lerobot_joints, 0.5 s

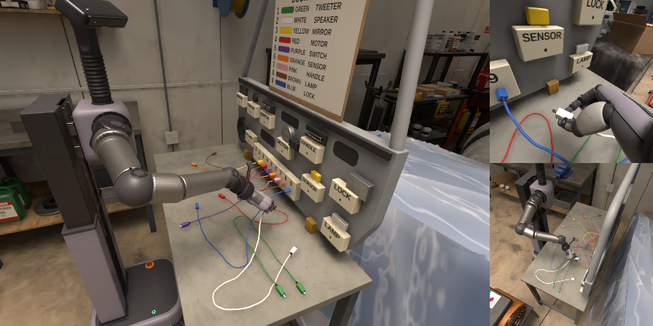R joints 63 82 99 107 35 48 -51, 542 -359 111, 53 35 -77, 44 -89 -10, 3, tips 13 29 104, 13 51 105, 6 38 53, -8 36 47. Torso joints 806. Base. Camera 177 -981 673, 34 81 -48, 93 -38 3
{"j1.pos": 62.8, "j2.pos": 81.9, "j3.pos": 99.4, "j4.pos": 106.8, "j5.pos": 34.8, "j6.pos": 47.7, "j7.pos": -51.2, "grip.pos": 4, "thumb_x.pos": 12.8, "thumb_y.pos": 29.1, "thumb_z.pos": 104.2, "index_x.pos": 13.2, "index_y.pos": 50.9, "index_z.pos": 105.2, "middle_x.pos": 5.6, "middle_y.pos": 38.2, "middle_z.pos": 52.6, "ring_x.pos": -8.3, "ring_y.pos": 35.8, "ring_z.pos": 47.1, "t1.pos": 806.0, "forward.pos": 0.0, "left.pos": 0.0, "turn_left.pos": 0.0}

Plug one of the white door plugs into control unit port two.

{"j1.pos": 61.9, "j2.pos": 61.5, "j3.pos": 104.1, "j4.pos": 113.7, "j5.pos": 29.0, "j6.pos": 79.3, "j7.pos": -33.3, "grip.pos": 0, "thumb_x.pos": 14.8, "thumb_y.pos": 36.8, "thumb_z.pos": 102.4, "index_x.pos": 14.3, "index_y.pos": 42.7, "index_z.pos": 103.1, "middle_x.pos": 5.6, "middle_y.pos": 38.2, "middle_z.pos": 52.5, "ring_x.pos": -8.3, "ring_y.pos": 35.8, "ring_z.pos": 47.0, "t1.pos": 807.5, "forward.pos": -0.1, "left.pos": 0.0, "turn_left.pos": 0.0}
